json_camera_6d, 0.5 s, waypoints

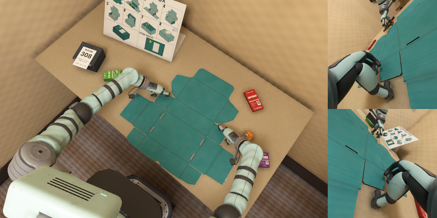R 276 122 1173, -13 13 98, -49 -87 5, 28, tips 13 11 90, 13 68 91, 5 37 63. L -12 -63 1250, 28 39 88, -94 -5 32, 28, tips 13 -11 90, 13 -68 91, 5 -37 63. Base. Camera 1144, -1 -37 -93
{"right": {"position": [0.276, 0.122, 1.173], "rotation": [-0.864, 0.472, -0.174, -0.487, -0.871, 0.054], "gripper": 0.028, "thumb": [0.013, 0.011, 0.090], "index": [0.013, 0.068, 0.091], "middle": [0.005, 0.037, 0.063]}, "left": {"position": [-0.012, -0.063, 1.250], "rotation": [-0.170, 0.919, -0.355, -0.945, -0.049, 0.324], "gripper": 0.028, "thumb": [0.013, -0.011, 0.090], "index": [0.013, -0.068, 0.091], "middle": [0.005, -0.037, 0.063]}, "base": [0.000, 0.000, 0.000]}

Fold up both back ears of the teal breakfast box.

{"right": {"position": [0.267, 0.117, 1.176], "rotation": [-0.863, 0.474, -0.177, -0.489, -0.870, 0.056], "gripper": 0.028, "thumb": [0.013, 0.010, 0.091], "index": [0.013, 0.068, 0.091], "middle": [0.005, 0.037, 0.062]}, "left": {"position": [-0.003, -0.057, 1.247], "rotation": [-0.170, 0.919, -0.356, -0.945, -0.049, 0.324], "gripper": 0.028, "thumb": [0.013, -0.010, 0.091], "index": [0.013, -0.068, 0.091], "middle": [0.004, -0.037, 0.062]}, "base": [0.000, 0.000, 0.001]}
